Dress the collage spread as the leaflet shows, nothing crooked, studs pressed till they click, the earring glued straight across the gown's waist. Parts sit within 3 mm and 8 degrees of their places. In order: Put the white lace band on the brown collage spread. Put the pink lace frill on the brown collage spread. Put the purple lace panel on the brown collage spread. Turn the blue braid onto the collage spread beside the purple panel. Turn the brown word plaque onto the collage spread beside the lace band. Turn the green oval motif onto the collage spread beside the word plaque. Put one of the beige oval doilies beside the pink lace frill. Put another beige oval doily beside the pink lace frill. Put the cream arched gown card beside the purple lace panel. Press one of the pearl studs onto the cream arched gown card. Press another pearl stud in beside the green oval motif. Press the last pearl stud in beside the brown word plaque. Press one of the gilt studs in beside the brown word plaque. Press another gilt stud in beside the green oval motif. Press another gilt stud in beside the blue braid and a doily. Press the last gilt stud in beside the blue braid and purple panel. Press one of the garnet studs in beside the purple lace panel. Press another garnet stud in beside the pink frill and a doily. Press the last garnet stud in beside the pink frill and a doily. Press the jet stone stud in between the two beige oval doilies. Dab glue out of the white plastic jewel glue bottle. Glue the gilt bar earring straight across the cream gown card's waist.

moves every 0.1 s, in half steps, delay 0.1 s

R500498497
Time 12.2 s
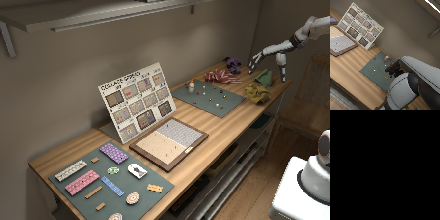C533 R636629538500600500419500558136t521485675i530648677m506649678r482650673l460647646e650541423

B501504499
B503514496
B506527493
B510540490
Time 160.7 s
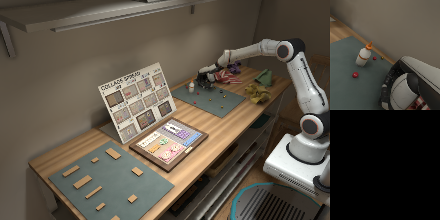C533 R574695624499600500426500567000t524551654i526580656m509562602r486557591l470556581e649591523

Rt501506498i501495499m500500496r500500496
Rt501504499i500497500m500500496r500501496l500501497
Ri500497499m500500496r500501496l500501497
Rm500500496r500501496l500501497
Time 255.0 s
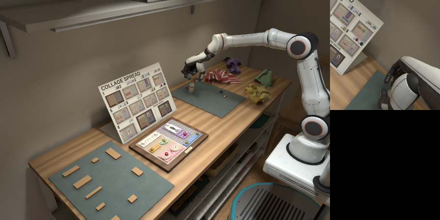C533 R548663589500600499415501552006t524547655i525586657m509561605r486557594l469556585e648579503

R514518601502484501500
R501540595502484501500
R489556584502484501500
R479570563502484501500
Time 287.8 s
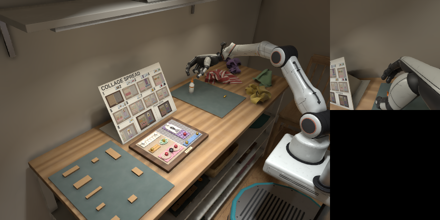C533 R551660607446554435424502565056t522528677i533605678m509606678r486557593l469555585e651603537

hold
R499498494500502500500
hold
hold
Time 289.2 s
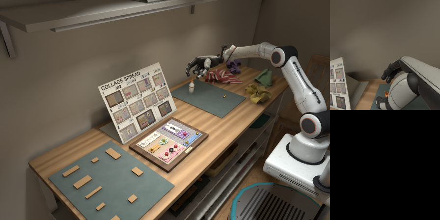C533 R551664608444553436425500566056t522528677i533605678m509606678r486557593l469555585e651604537

R498566499
R499564497
R501554498
R501538498
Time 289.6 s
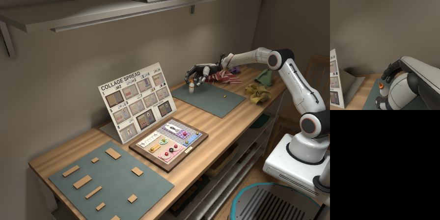C533 R550677608444553436425500566056t522528677i533605678m509606678r486557593l469555585e650608540

R501526498
R501512498
hold
hold
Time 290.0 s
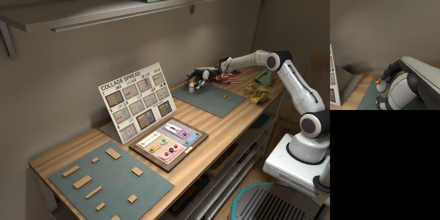C533 R550683608444553436425500566056t522528677i533605678m509606678r486557593l469555585e649611542

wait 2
Rt500505500i500496500m500495500
hold
Ri500496500m500495500
Rt500504500i500496500m500495500
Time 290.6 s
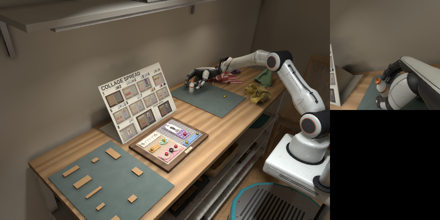C533 R550682608444553436425500566049t522532677i533603678m509602678r486557593l469555585e649611542

Rt499504500i500496500m500495500
Rt499504500i500496500m500495500
Rt500504500i500496500m500495500
Rt500504500i500496500m500495500
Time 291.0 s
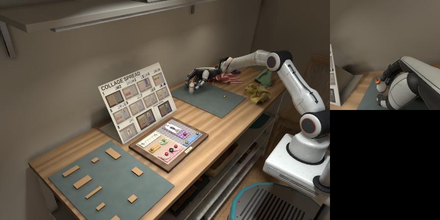C533 R550682608444553436425500566040t521536677i533598678m509596678r486557593l469555585e649611542

Rt500505500i500496500m500495500
Rt500505500i500496500m500495500
Rt500505500i500496500m500495500
Rt500500499i500496500m501500500
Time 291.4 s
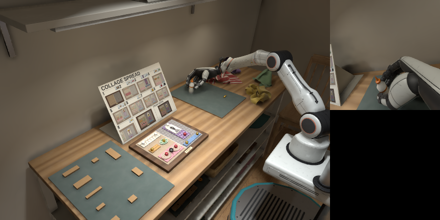C533 R550682608444553436425500566031t521540677i533594678m509591678r486557593l469555585e649611542

Rt500499499i500496500m500501499
Ri500495500
Rt500503500i501500500m500498500
Rt501508499i500500499m500496499r500500498l501501498
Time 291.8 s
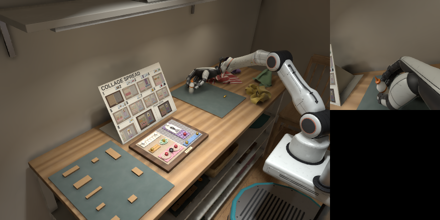C533 R550682608444553436425500566030t521539676i533589678m509591678r486557593l469555585e649611542

Rt501511498i500499499m500495499r500500496l501501496
Rt501508498i499497499r500500496
Rt500506499r500500496l501501496
Rt500504499r500500496l501501496
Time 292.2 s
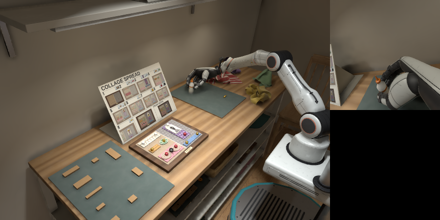C533 R550682608444553436425500566027t522542676i534590678m509590678r486557590l470556582e649611542

Ri500498499r500500496
Rt500505499m500497499r500501496l500500497
Rt500506499l500501497
R501486498
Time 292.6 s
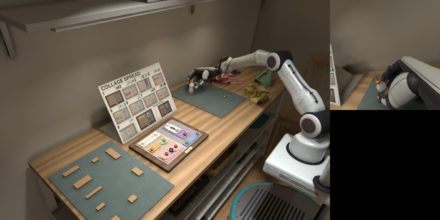C533 R550682608444553436425500566027t522541677i534589677m509589678r486557585l470557577e649611542

R501468496r499502499
R497454486507500497500
R491454467517500490500
R486464449524498482500
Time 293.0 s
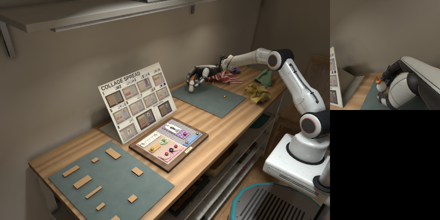C533 R550679608444553437425500566027t522541677i534590677m509590678r486559584l470558575e650607539

R484476438528496480500t500507499i499498500m500496499r500501499
R484488438531496480500i499497500r500501498l500500499
R482490437531496480500t501508498r500501497l500501498
R482490434532496478500m499495498l500501498
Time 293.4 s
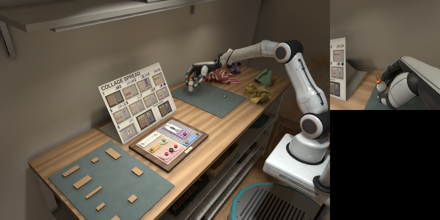C533 R547673596453573449424497565027t522542677i533590678m509590678r486560583l470558575e649592525

R482490434532498478500r499501498l500501498
R482490437531498480500t500507498
R482492437529496479500
R482494434530496477500
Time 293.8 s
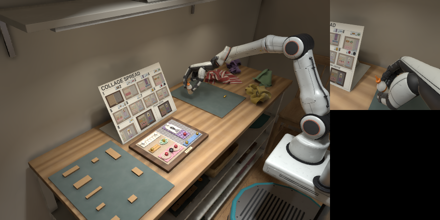C533 R544673584465587465423494563027t522542677i533590678m509589678r486561580l469559573e650581509

R482494434532496478500
R482494437531496480500
R483494443527496482500
R485496447524498482500
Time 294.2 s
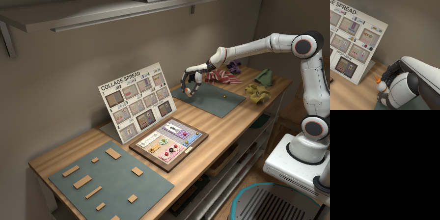C533 R541673570482598489420492560027t522542676i533590678m509589678r485561580l469559573e651575496

R486496449523498484500
R486496452520498485500
R489496456520498485500
R489498456520498485500
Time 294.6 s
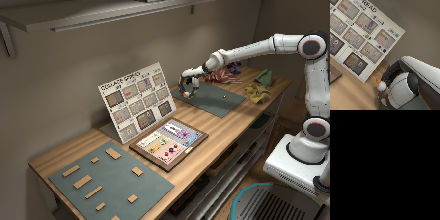C533 R538672560493600505419491557027t522542676i533590678m509589678r485561580l469559573e652573488

R488498453522498486500
R488498451523496484500
R485498444527496482500
R484500438529498479500
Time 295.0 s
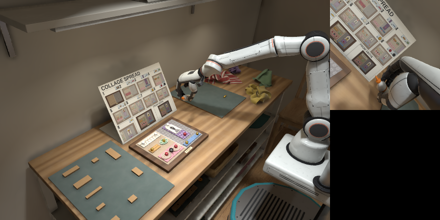C533 R535672551504598522417491554027t522542676i533590678m509589678r485561580l469559573e650572483

R483500436532498478500
R484500438531498480500
R484502438531498480500
R484502438530498477500
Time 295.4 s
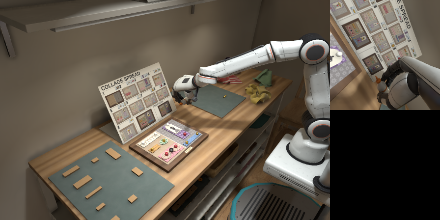C533 R532672540516590541415492552027t522542676i533590678m509589678r485561580l469559573e644574478

R483502436530498477500
R485504437530498477500
R487504438530496477500
R487504438530496477500t499507499r500501499
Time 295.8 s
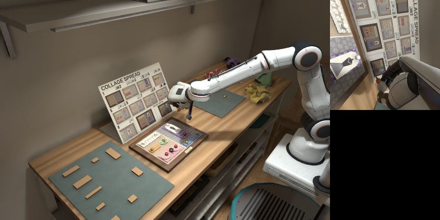C533 R529671526529573562413494548027t522542676i533590678m509589678r485561580l469559572e634579472

R485506439531498480500
R486508442529500479500
R488508443529498479500
R491512456524498482500
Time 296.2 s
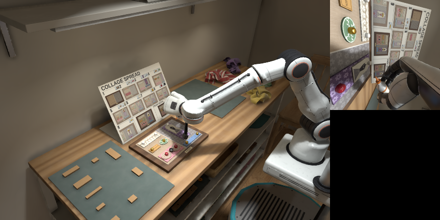C533 R525671513537552577411496546027t521541677i533589678m509589678r485561580l469559572e623587463

R496526471515500488500
R499530487507500493500
hold
R503502499
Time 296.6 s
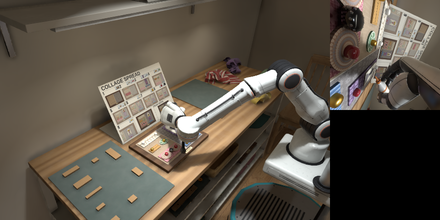C533 R524675506540538583410499544027t521541677i533589678m509589678r485562580l469559572e616594458

R504498501500500500500
hold
R503500502
R502504504
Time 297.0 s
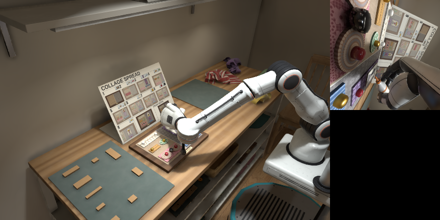C533 R524676506541538583410499544027t521541677i533589678m509589678r485562580l469559572e615594458

R504510505
R505510503
R504508501
R503506499t499505499i500498499m500497499
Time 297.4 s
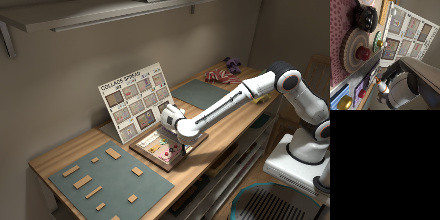C533 R524678507541538583410499544027t521541677i533589678m509589678r485562580l469559572e615595458

R501504498r500499501l501499501
Rr500499502l501499502
R503500499r500499503
hold
